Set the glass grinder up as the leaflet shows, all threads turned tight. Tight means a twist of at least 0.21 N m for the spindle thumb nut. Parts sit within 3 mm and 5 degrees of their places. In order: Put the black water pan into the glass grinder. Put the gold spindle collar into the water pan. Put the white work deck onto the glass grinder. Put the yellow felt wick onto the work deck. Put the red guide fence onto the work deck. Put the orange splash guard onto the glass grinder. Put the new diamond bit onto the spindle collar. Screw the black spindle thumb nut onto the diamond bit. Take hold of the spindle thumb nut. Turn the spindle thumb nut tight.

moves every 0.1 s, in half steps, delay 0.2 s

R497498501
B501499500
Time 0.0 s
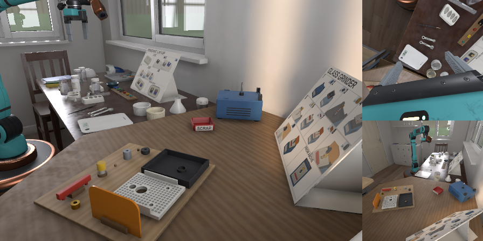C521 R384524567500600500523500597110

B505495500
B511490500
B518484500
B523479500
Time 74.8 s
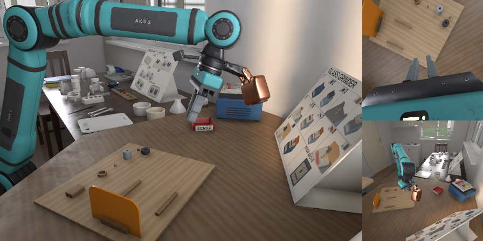C521 R505563410464593496487500599020

R443502358498540510500
R444504361497540507500
R444504361495540502500
R445504364494538498500
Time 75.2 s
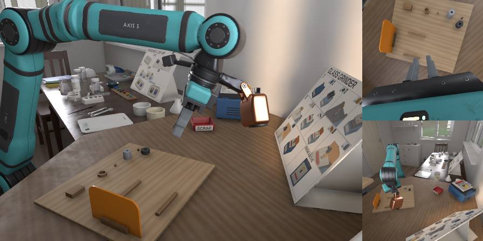C521 R496564389458591504508499600020

R445510370494538498500
R443518380496536498500
R440528396499532502500
R439538418502528505500
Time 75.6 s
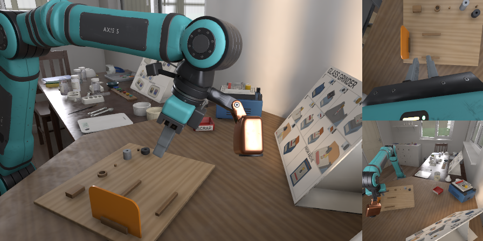C521 R488565368459591511529501596020

R447542447503520508500
R457540473505512509500
R473526491503506508500
hold
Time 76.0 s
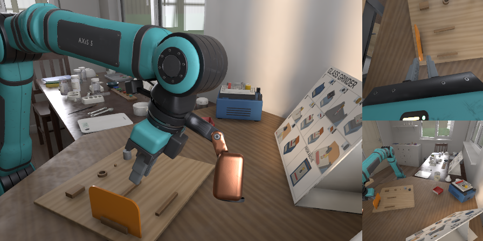C521 R479570353460590518544501590020

hold
hold
R497498503
hold
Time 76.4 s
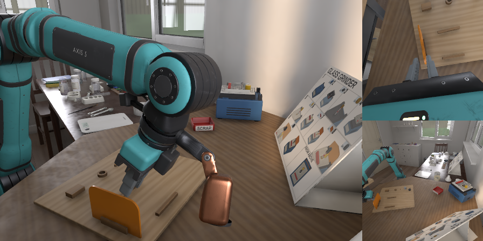C521 R476574352458588521546502589020

R497500503
R491508507505502504500
R482522512507502509500
R473538517509504510500
R468548519507502509500
R465552520
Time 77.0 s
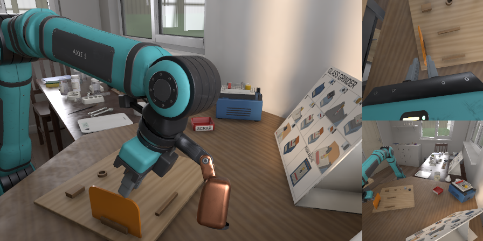C521 R475575352456587522547501588020

R465556522
R465558520
R465558520
R469552517
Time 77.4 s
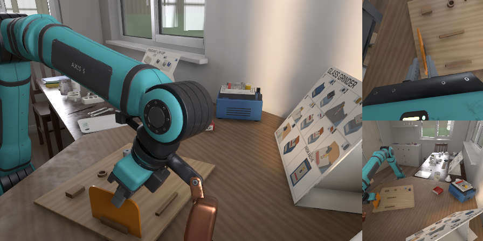C521 R471583355453585525548500588020

R471544516
R482528512
R488516508
hold
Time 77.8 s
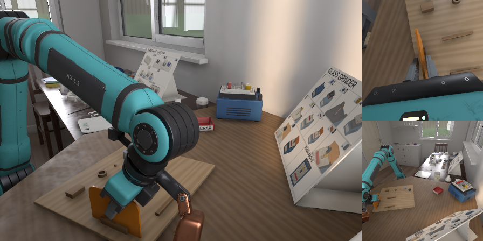C521 R466592358453585525548500588020

R497500503500500500480
hold
hold
hold
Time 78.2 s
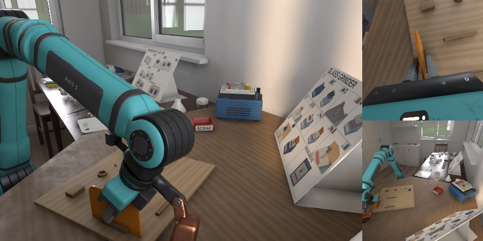C521 R465594358453585525548500588017

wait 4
R500498504
hold
hold
R500484504
R499468506
R502446510501502498500
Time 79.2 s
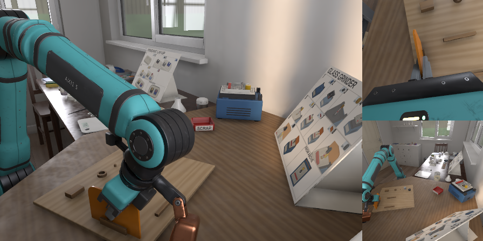C521 R465594358453585525548501588003

R508430517501504498500
R528422542501508498500
R546422572500514500500
R566434600500520500500
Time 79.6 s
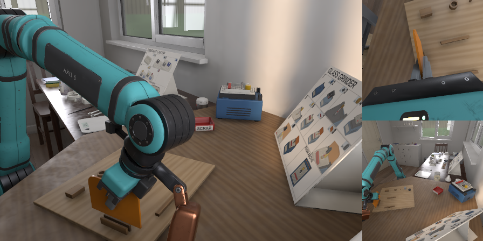C521 R465587360454585526549500587003

R578448618500524500500
R585464627500528500500
R588472631500528500500
R589476634500530500500
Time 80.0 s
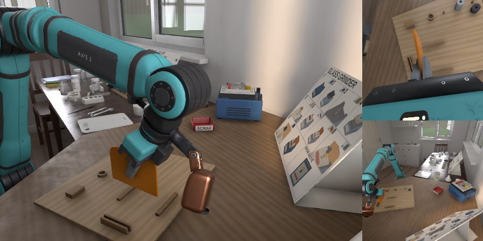C521 R475577374456585530557500582003

R591476634502528501500
R591476634503530499500
R591476634503528499500
R589476634501530498500
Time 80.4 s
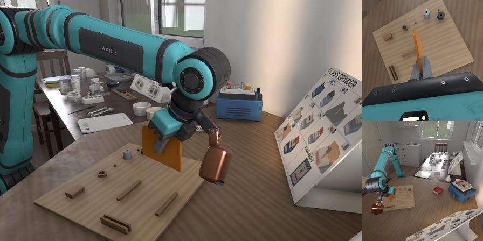C521 R489574393461585535568501573003

R589476634501528498500
R591476632500530500500
R591478632500528500500
R591478632502530501500
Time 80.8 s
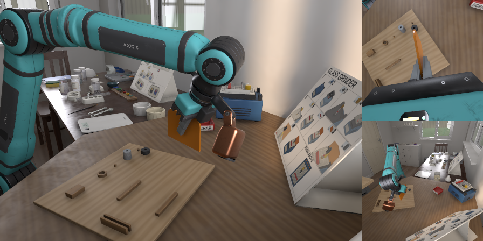C521 R502570413467585541578501562003

R591478632503528499500
R591478632503530499500
R591476632501528498500
R591476632501530498500
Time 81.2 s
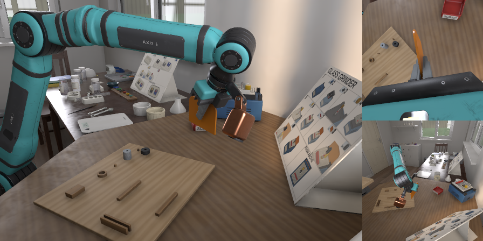C521 R516567433473585545587501550003

R591476632501528498500
R592478631501530498500
R592478631503528499500
R592476631503530499500
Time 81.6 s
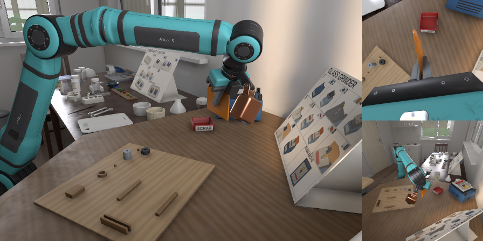C521 R530564452480585549593501537003

R592478631503530499500
R592478631500530500500
R590478630501528498500
R591478628501528498500
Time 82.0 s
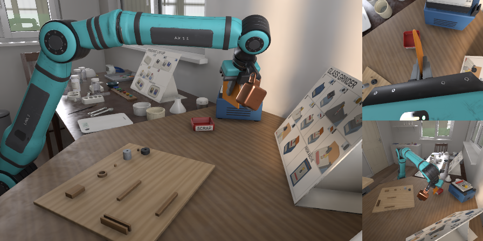C521 R545561472488585551597500522003

R591476628501528498500
R591476628503528499500
R591476628503528499500
R591480628503528499500
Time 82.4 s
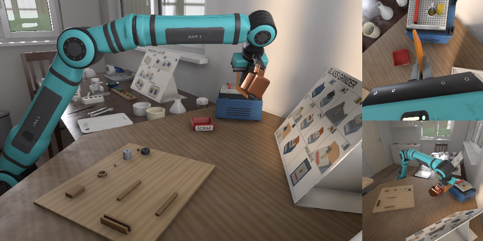C521 R558558491495585552600500508003

R590482625501528498500
R585490621501528498500
R580502613501526498500
R570522602503524499500
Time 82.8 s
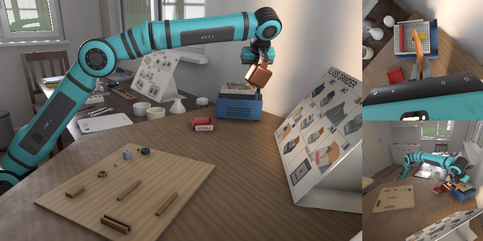C521 R573555511503585552600500494003

R560540584503520499500
R542548559
R524546534
R509532515
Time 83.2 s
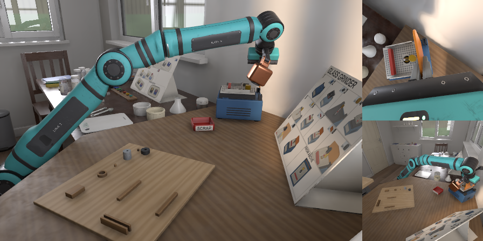C521 R584559526510585552598500481003

R500516504500502500500
hold
hold
hold
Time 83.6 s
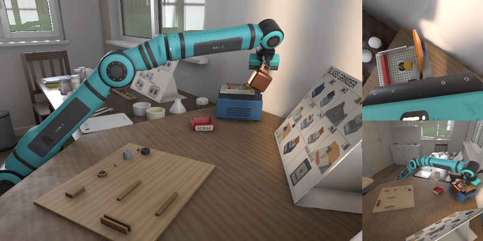C521 R586564529511585552598500479003

hold
hold
hold
R497496497
R498496495
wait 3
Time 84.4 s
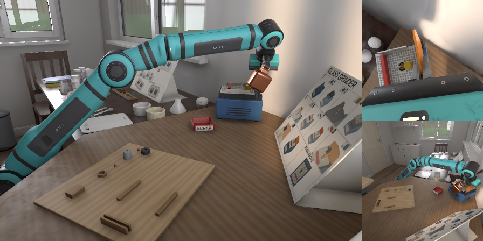C521 R586565529511585552598500479003

hold
R496500498
R498506499
R498508499
R498510499
R498510499
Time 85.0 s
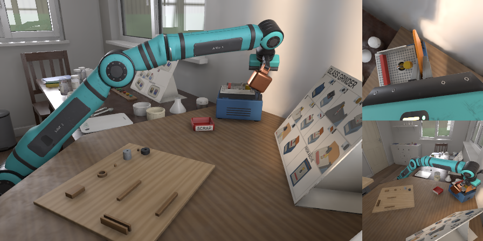C521 R586565529511585552598500479003

R498510499
R496518498
R496524498
R496526498
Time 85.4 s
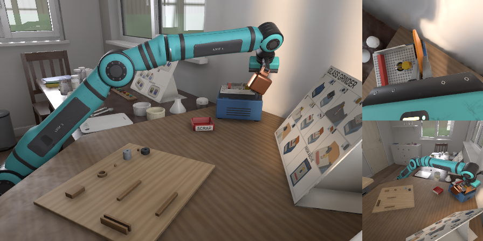C521 R586567529511585552598500479003

R498520499
R498514499
hold
hold
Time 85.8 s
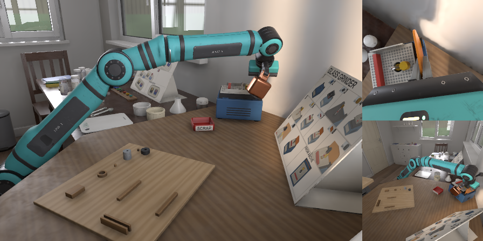C521 R586571529511585552598500479003

hold
R496498498500502500511
hold
hold
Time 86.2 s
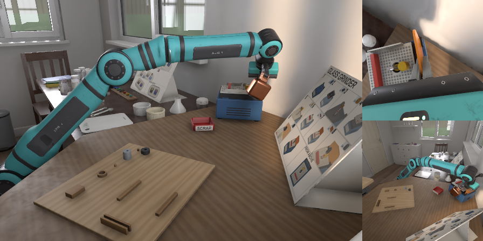C521 R586572529511585552598500479003

hold
hold
hold
hold
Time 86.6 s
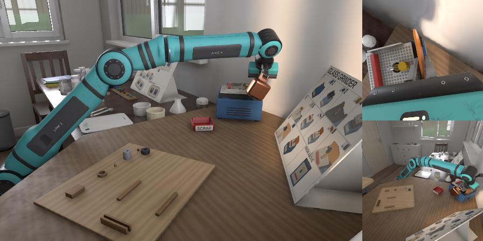C521 R586572529511585552598501478014

R496490485
R492484468
R487476444
R480470429
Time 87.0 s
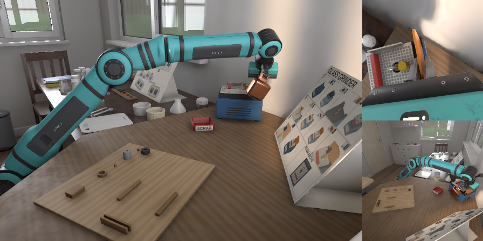C521 R586572529511585552598501478014

R479466417
R477464412
R471464405498496499500
R459470402498492499503
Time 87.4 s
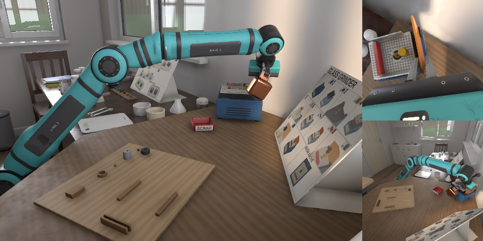C521 R584568518511585552598500478014

R433476397494484499500
R405484396491476501500
R382498400486468503500
R367506404484460502504
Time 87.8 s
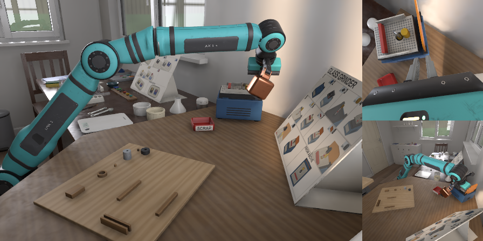C521 R577565504509585551599500483017

R360514410482456501500
R357516413480454500500
R355518416481454498500
R353518416479454498505
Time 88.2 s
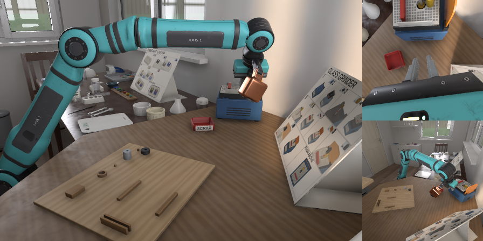C521 R558566489499589545600500503021

R353518416479454498500
R355518416480454496500
R358518415481454494500
R358518415481454494504
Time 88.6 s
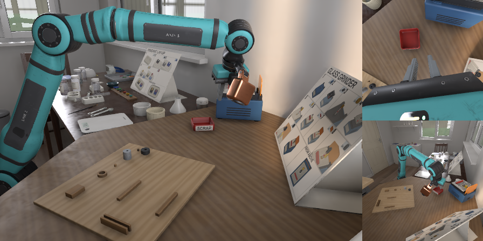C521 R537569477491593535596499526026

R358518415482452492500
R358518415482452492500
R360518416482454490500
R361518417484454491505
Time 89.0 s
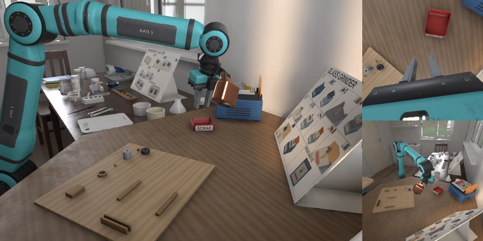C521 R515572464487596524587499549030

R361518419485454489500
R361518417486454487500
R363518420486454487500
R364520420487456486504
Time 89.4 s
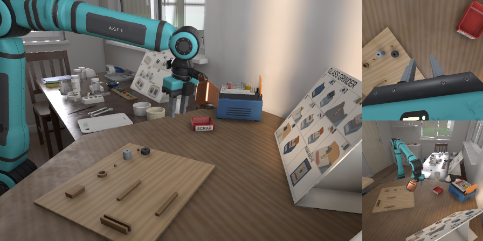C521 R495575452488598513573500568035

R372524424488456486500
R379530427488458486500
R389540435490462487500
R404548444492468488500
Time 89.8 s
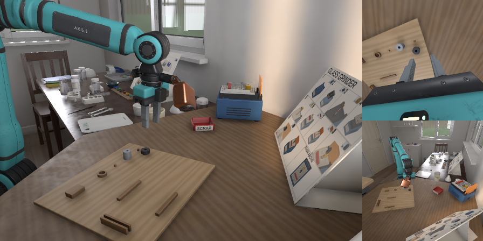C521 R475579440494600505555499584039

R428552459495476491500
R455548474
R475534487
hold
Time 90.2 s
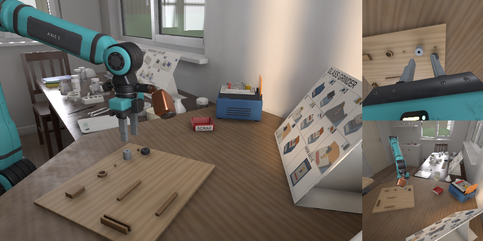C521 R461586431499600501540500592039

hold
hold
hold
hold
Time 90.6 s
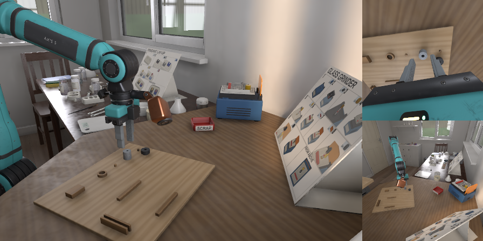C521 R459589430500600500538500592039

hold
R499498502
R500500504
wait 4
R497508501
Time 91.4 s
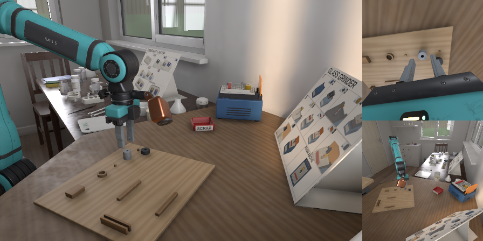C521 R459590431500600500538500592039

R497520501
R498536499
R498546499
R498548499
R497542501
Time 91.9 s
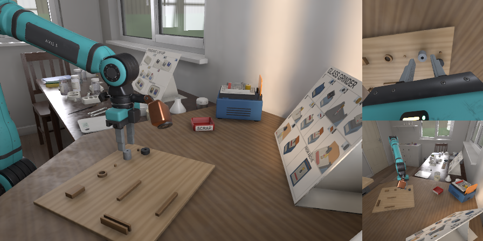C521 R459593431500600500538500592039

R497528501
hold
hold
R497500501500500500460
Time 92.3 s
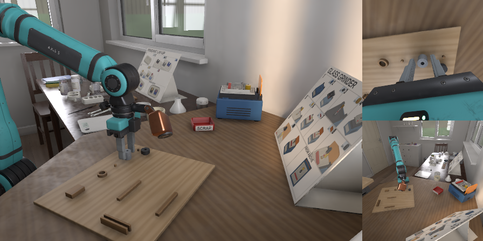C521 R459599431500600500538500592039

hold
hold
hold
hold
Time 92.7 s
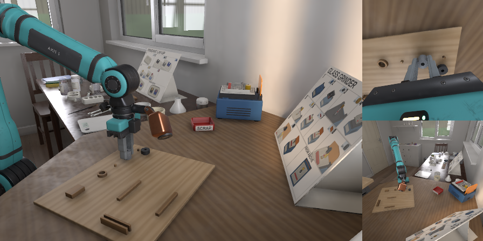C521 R459600431499600500538500592024

hold
R498484499
R501468503
R509444510
R523426523
R548418546
R571420567
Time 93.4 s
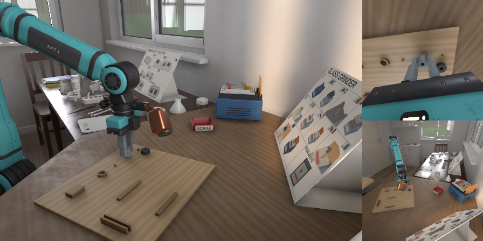C521 R459596431499600500538500592024

R591432587
R602444598
R607452602
R606456604
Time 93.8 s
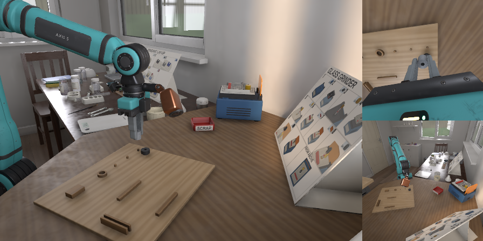C521 R468585439499600500538501592024

R608456605
R608458605
R608458605
R608458603
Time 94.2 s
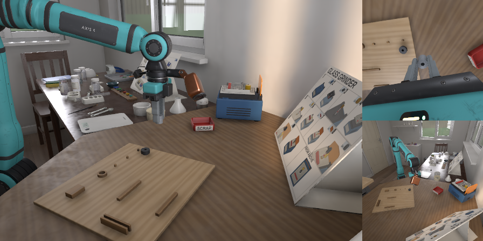C521 R484578454499600500538501592024

R608458605
R608458603
R608460603501502498500
R608460603
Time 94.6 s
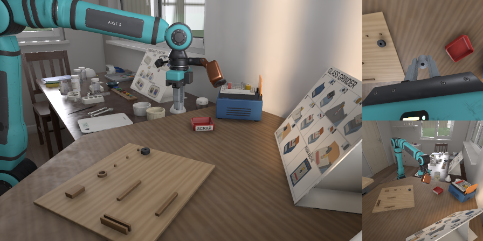C521 R501572470499600500538501592024

R608458603
R608458603
R607458602
R607458602
